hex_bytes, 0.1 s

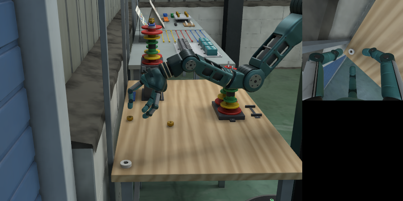R -43 468 1179, -45 89 -8, 89 46 3, 57, tips 0 -37 153, 32 18 152, -32 18 153. Base. Camera 650, 0 35 94, 100 1 0

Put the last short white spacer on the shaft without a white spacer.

80783886D8008008009D0800800800800800800800800800800800800
